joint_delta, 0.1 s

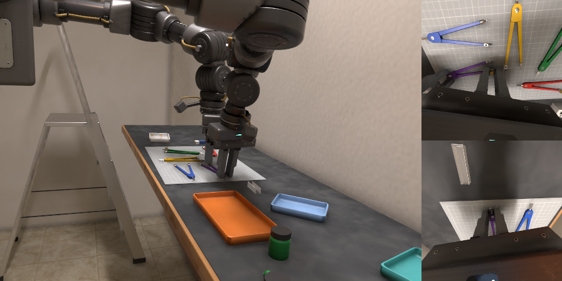R joints 83 25 -99 93 -69 -3 66, 532 -142 17, 0 18 -98, -100 0 0, 15. L joints 89 -11 -110 62 -72 8 137, 545 -38 26, 0 0 -100, 47 88 0, 14. Torso joints 729. Base. Camera 105 -786 257, 50 84 -21, 87 -50 6

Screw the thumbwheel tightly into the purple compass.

R500500500500500500500493 L489501523489481483683500 B500500500
